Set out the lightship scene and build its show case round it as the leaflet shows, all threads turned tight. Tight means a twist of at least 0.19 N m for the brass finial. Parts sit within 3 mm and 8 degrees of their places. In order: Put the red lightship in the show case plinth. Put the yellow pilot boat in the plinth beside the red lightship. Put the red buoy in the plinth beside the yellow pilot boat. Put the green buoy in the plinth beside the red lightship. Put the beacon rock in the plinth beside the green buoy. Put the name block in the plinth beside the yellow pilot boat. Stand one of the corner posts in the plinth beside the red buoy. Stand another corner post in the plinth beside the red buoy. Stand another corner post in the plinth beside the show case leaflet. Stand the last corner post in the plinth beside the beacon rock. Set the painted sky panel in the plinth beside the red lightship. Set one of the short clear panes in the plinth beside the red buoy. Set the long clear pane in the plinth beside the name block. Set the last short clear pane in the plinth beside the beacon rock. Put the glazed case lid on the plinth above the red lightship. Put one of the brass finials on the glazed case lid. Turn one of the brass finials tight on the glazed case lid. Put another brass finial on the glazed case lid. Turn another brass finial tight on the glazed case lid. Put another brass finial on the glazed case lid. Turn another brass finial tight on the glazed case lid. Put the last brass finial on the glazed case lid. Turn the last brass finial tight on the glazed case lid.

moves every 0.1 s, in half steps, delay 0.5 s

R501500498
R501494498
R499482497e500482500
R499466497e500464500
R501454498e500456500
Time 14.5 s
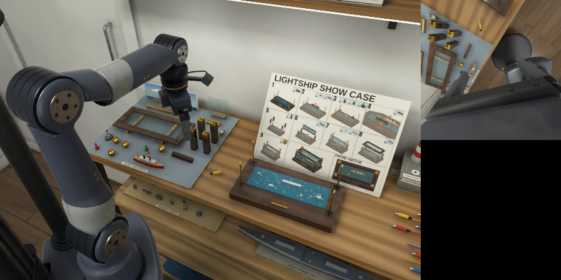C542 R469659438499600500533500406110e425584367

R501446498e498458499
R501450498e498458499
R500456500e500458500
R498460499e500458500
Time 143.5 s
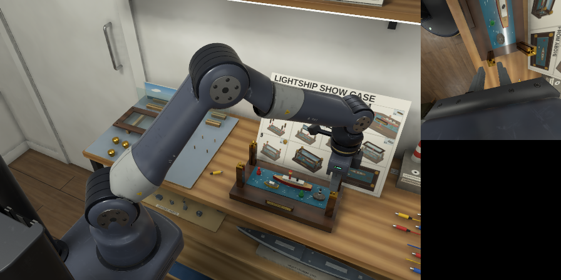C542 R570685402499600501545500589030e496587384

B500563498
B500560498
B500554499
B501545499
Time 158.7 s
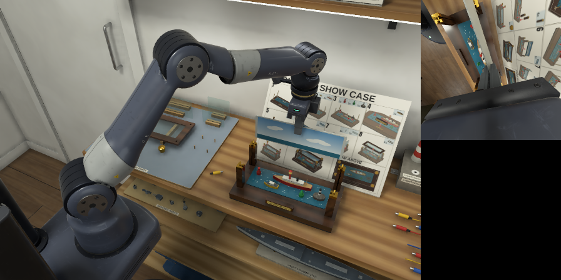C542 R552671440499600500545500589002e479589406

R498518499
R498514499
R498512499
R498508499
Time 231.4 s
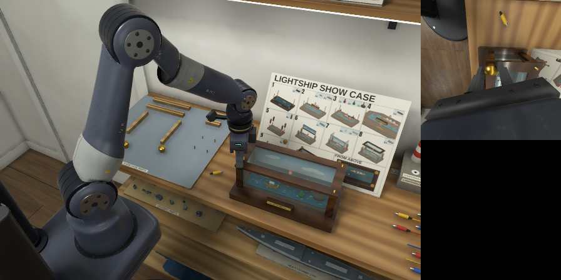C542 R510690432499600500505500600033e457573401

R500498500500524500500
R500498500501552498500
R501498498501582498500
R501500498500604500500
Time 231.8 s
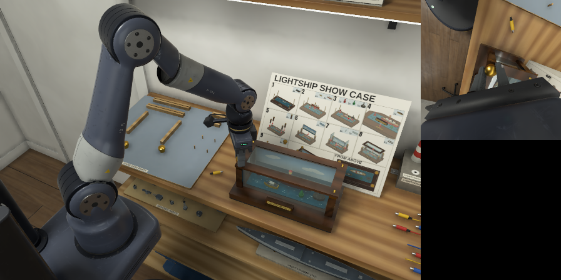C542 R509690432499600500485500599024e457573401

R501500498500612500500
R499500497500614500500
R499500497500616500500
R499500497500614500500
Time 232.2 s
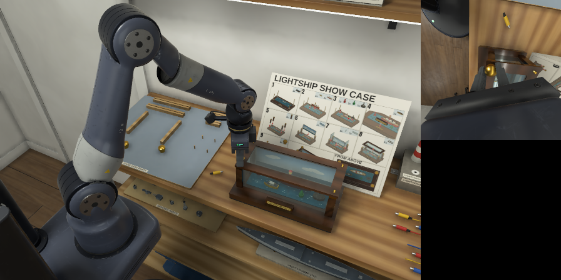C542 R509690432500600500513500599024e457573401

R499500497500614500500
R499500497500616500500
R499500497500616500500
R499500497500614500500
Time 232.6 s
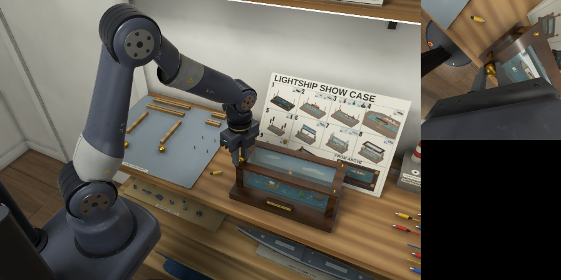C542 R510690432499600500583501556024e457573401

R499500497500616500500
R499500497500614500500
R497500498500614500500
R497500498500616500500
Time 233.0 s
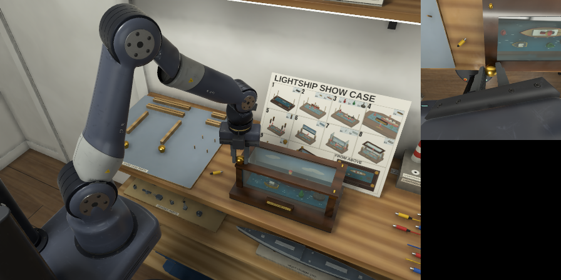C542 R510690432499600500596501472024e458573401

R497500498500616500500
R498500499500614500500
R498500499500614500500
R498500499500614500500
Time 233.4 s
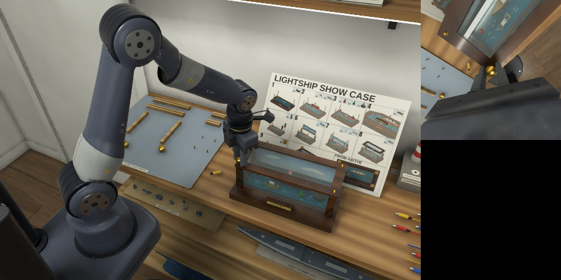C542 R510690432499600500541501409024e458573400

R498500499500616500500
R498500499500616500500
R498500499500614500500
R498500499500614500500
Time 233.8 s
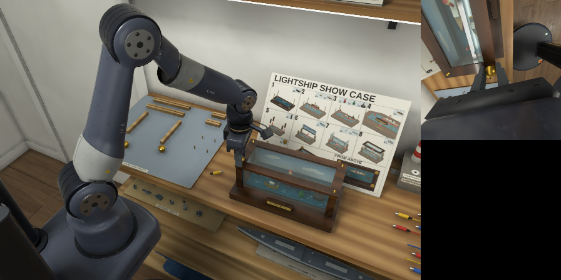C542 R510690432500600500456500410024e458573400

R498500499500614500500
R498500499500610500500
R500500500500590500500
R500500500500562500500
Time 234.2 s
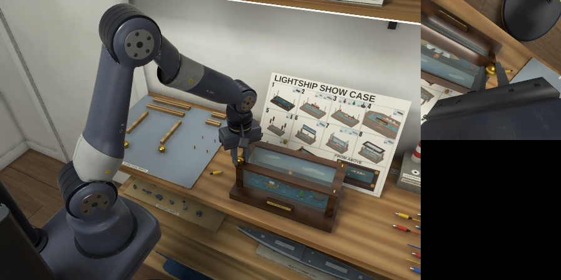C542 R510690431500600500403500476024e457573400

R500500500500532500500
hold
hold
R500500500500500500510
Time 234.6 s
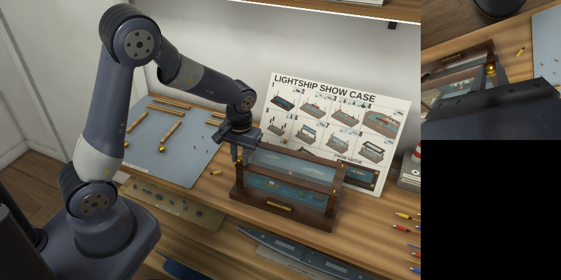C542 R510690431500600500413500549024e457573400

R500500500500500500509
hold
hold
R498498499500494500500
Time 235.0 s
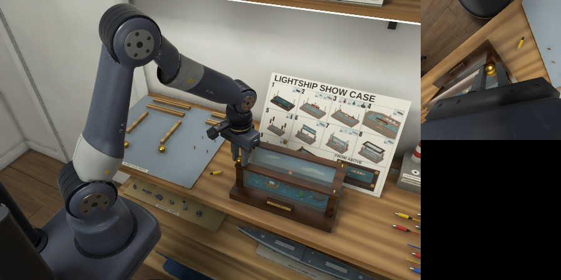C542 R510690431499600500431500572024e457573401

R498498499500474500500
R498500499500450500500
R501500498500420500500
R501500498500396500500
R498498499500386500500
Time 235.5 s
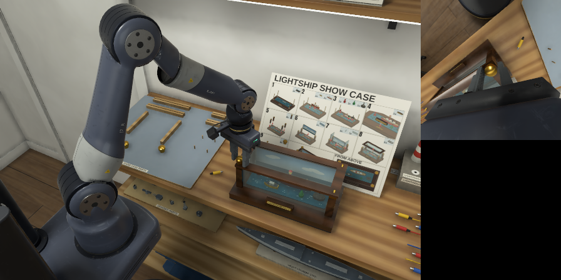C542 R510690432499600500431500572033e458573401

R498498499500384500500
R500500500500386500500
R500500500500386500500
R498500499500384500500
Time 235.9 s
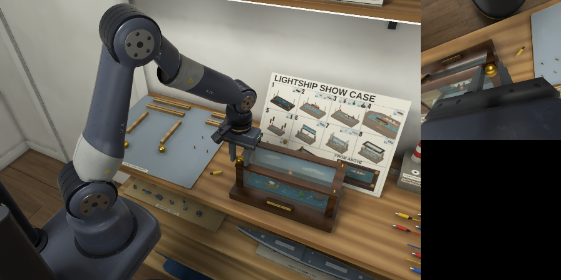C542 R510690432499600500409500542033e458573401

R498498499500384500500
R501498498500388500500
R501500498499388502500
R498500499499384502500
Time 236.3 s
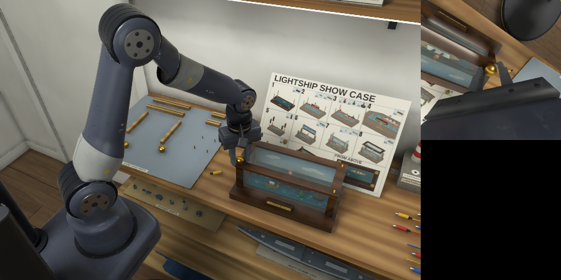C542 R510690432500600500409500458033e457573401

R498500499500384500500
R498498499500384500500
R500498500500386500500
R500500500500386500500
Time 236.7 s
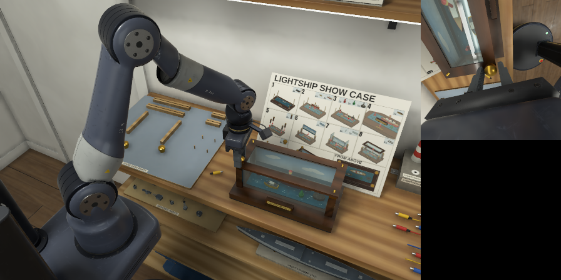C542 R510690432500600500474500403033e457573400

R501500498500386500500
R499500497500386500500
R498498499500384500500
R498498499500384500500
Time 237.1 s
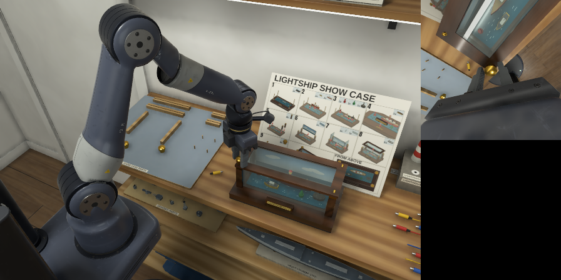C542 R509690431500600500557500418033e457573401

R500500500500386500500
R500500500500388500500
R500500500500386500500
R498498499500386500500
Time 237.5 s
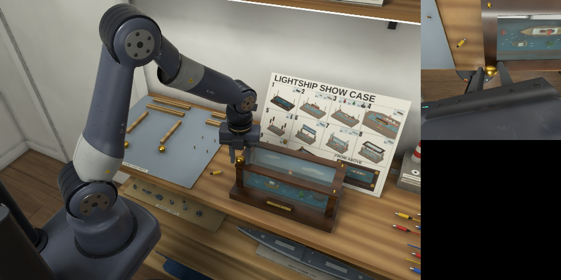C542 R510690431500600500600500491033e458573401

R499498497500390500500
R499500497500412500500
R500500500500440500467
R500500500500468500500
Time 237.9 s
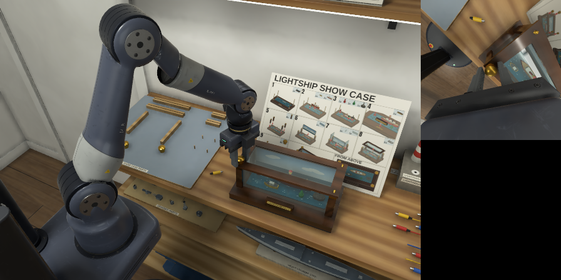C542 R510690432499600500571500571033e458573401

hold
hold
R498498499500506500500
R498498499500526500500
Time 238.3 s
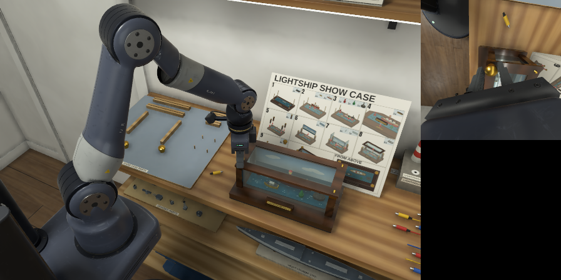C542 R510690431499600500500500600033e458573401

R498498499501552498500
R498498499501580498500
R498498499500602500500
R498500499500612500500
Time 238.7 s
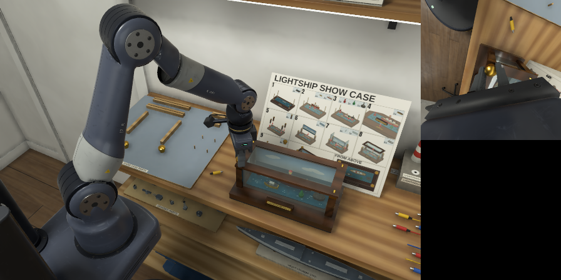C542 R510690432499600500485500599024e458573401

R498500499500616500500
R498500499500616500500
R498500499500616500500
R498500499501616498500
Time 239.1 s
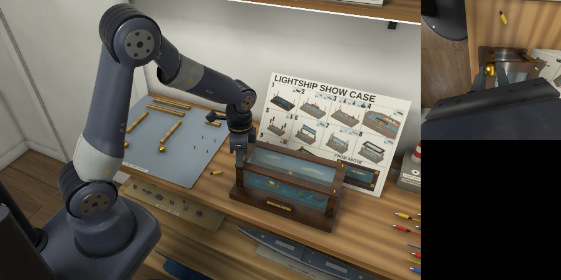C542 R510690432500600500523500597024e457573401

R498500499501614498500
R498500499500614500500
R498500499500614500500
R498500499500614500500
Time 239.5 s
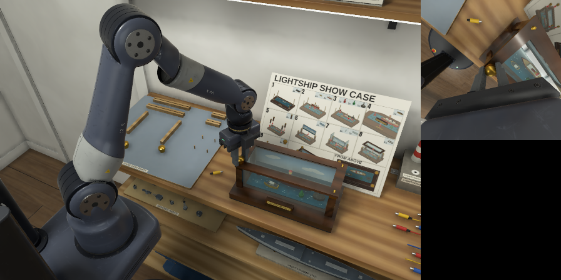C542 R510690432499600500589501546024e458573401

R498500499500616500500
R498500499500616500500
R498500499500616500500
R498500499500616500500
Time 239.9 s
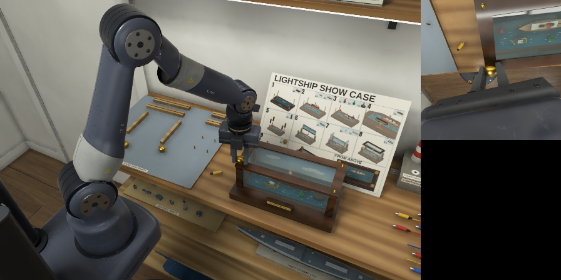C542 R510690432500600500592500461024e458573401

R498500499500616500500
R498500499500614500500
R498500499501614498500
R498500499500614500500
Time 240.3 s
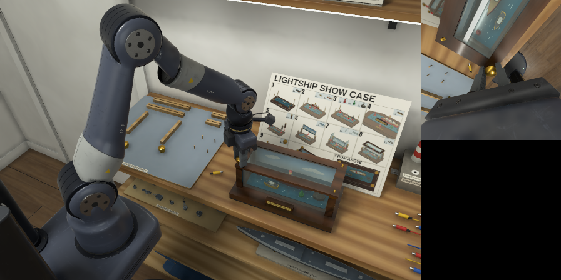C542 R510690432499600500540500408024e458573401

R498500499500614500500
R498500499500614500500
R498500499500614500500
R498500499500616500500
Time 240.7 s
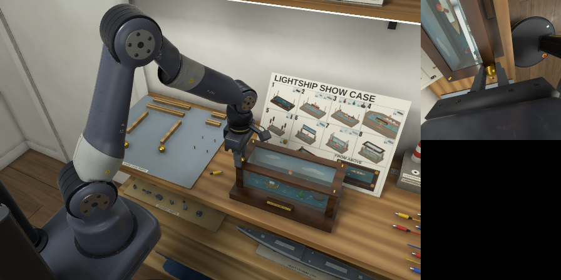C542 R510690432499600500446500416024e458573401

R498500499500610500500
R498500499500588500500
R498500499500560500500
R498500499500532500500
